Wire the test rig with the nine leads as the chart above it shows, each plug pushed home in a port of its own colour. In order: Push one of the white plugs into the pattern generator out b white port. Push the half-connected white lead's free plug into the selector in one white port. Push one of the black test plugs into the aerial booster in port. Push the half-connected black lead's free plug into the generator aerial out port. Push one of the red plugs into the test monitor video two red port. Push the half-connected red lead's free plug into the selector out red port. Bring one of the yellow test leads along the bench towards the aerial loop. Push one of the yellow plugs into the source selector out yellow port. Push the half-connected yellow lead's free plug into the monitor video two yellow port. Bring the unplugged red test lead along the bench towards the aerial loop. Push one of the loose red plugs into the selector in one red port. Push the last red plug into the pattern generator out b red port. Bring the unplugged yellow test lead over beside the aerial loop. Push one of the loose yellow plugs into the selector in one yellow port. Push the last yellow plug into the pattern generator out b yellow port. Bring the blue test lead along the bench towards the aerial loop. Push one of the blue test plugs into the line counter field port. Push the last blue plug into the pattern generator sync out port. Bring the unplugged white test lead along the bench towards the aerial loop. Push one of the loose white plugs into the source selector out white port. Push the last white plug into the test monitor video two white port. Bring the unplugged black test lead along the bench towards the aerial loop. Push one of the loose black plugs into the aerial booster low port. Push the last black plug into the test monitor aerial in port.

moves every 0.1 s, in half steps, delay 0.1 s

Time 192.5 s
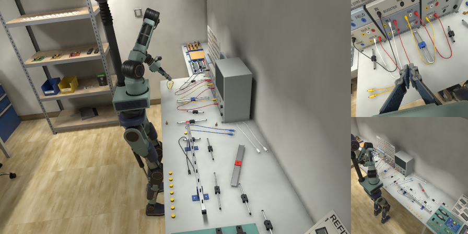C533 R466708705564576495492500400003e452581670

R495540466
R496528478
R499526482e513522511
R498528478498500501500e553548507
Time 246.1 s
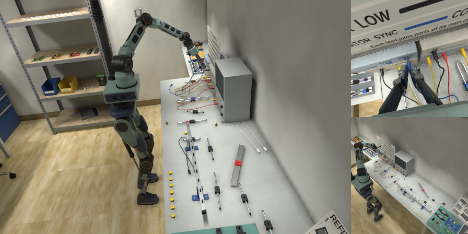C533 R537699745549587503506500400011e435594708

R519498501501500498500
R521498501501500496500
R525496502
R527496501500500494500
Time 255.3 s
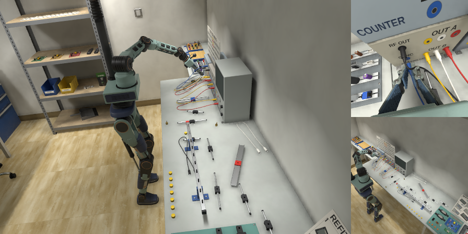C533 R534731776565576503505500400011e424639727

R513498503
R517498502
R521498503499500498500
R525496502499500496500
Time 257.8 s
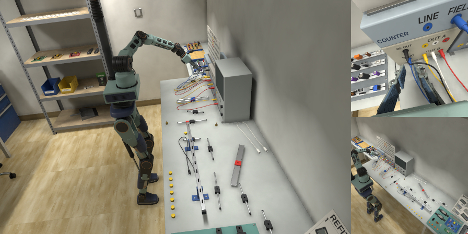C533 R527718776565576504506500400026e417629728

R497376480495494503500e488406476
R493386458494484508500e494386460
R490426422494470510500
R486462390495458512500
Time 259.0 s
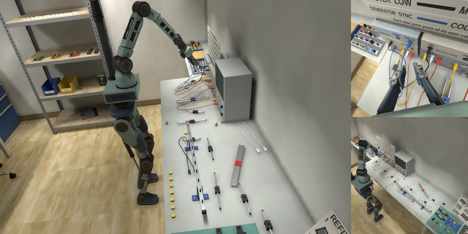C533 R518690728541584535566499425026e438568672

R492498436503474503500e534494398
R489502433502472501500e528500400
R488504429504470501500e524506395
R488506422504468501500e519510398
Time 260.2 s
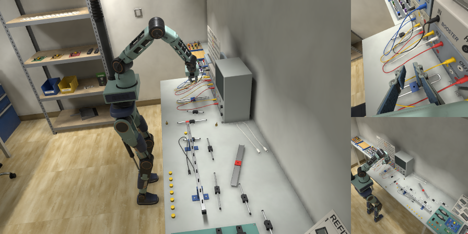C533 R512710693505579561600501492026e463586616

hold
hold
hold
B500499500
B501497500
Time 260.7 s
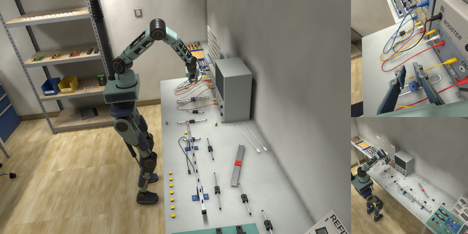C533 R512711693504579561600500493026e465588616

B501493500
B502490500
B502487500
B503485500
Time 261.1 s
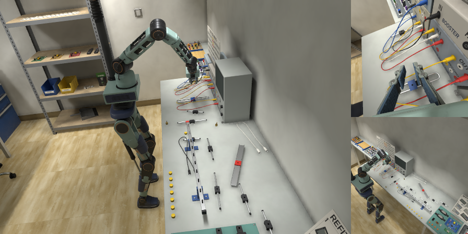C533 R513711690504579561600500493026e465588613

B503482500
B504479500
B504476499
B505475499
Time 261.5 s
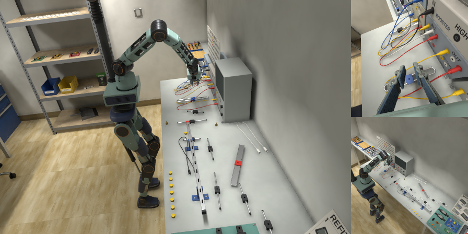C533 R514711683504579561600500493026e467588606

B505472500
B505470500
B506468500
B506467500
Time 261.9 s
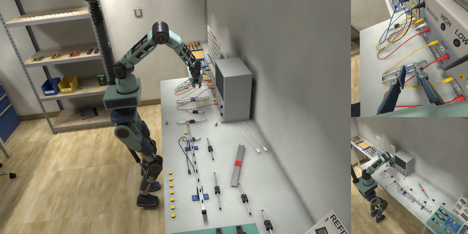C533 R517711671504579561600500493026e470588594

B506465500
B506464499
B507463499
B507462499
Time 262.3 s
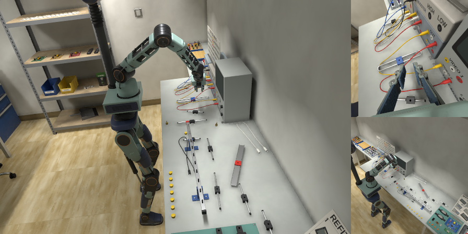C533 R521711656505579561600500493026e474588579

B507461500
B507461500
B507460500
B507461499
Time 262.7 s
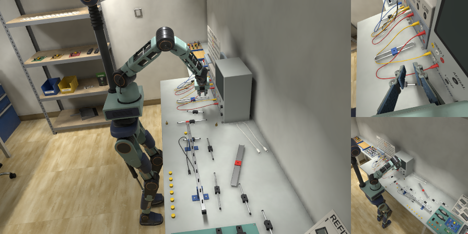C533 R525711639505579561600500493026e478588562

B507461499
B507461500
B507463500
B507464500
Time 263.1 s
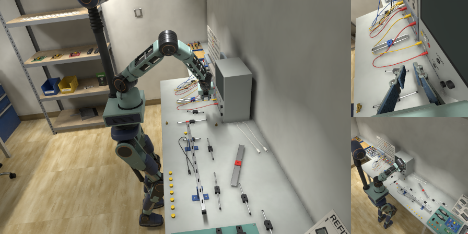C533 R529711621505579561600500492026e482588544

B507464499
R499500498 B506466499
B506467500
B506468500
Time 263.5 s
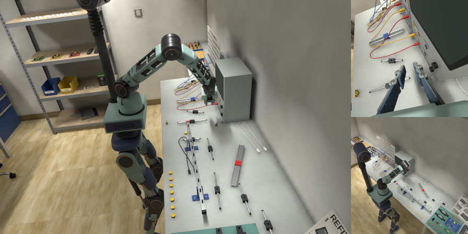C533 R533711606505579561600500492026e485588529

B505471500
B505473500
B504476500
B504478499
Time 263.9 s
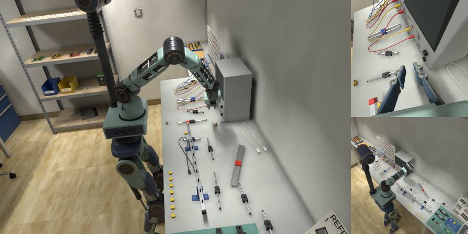C533 R536711593505579561600500492026e489588516

B504481499
B503483500
B502486500
B502489500
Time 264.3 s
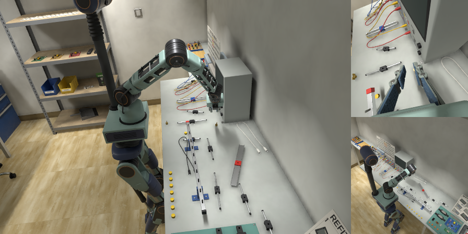C533 R538711584505579561600500492026e491588507

B502491500
B501494500
hold
hold
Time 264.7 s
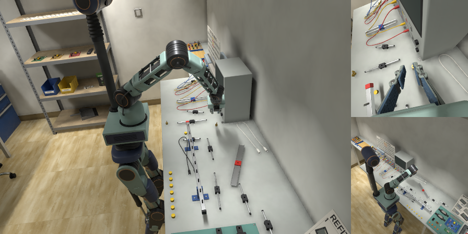C533 R539711580505579561600500492026e491588503

hold
hold
hold
R521500503
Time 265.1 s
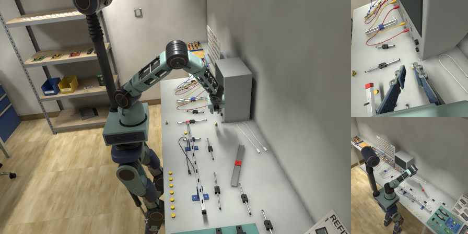C533 R539711580505579561600500492026e491588503

R545502505
R572508508
R592516511
R607524514500498500500
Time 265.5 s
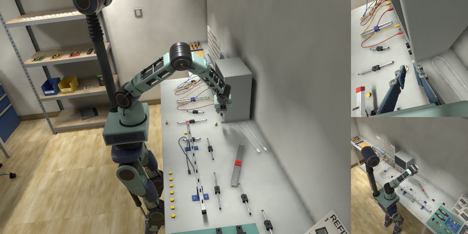C533 R551712581505579561600500492026e495591506

R615534514
R596546510
R570556509
R542556503
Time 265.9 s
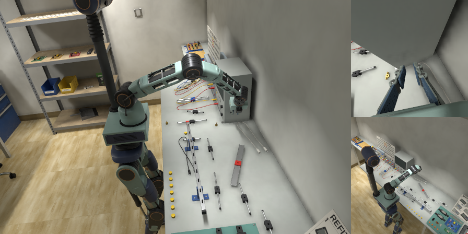C533 R573720584503579561600501494026e506607515

R517544502499500498500
R504524499
hold
R500500500
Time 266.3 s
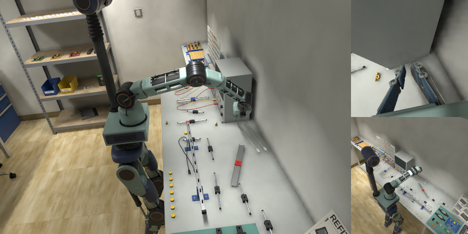C533 R577728584503580560600500494026e510618517

hold
R500504500500502500497
R498520501
R494538502
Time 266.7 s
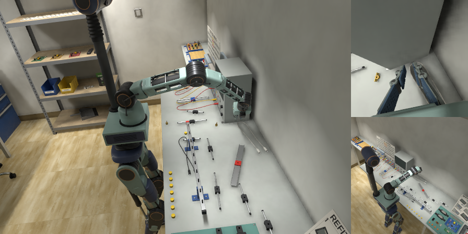C533 R577729584504580560600500493023e510617517

R494548502
R496548501
R498540501
R500528500
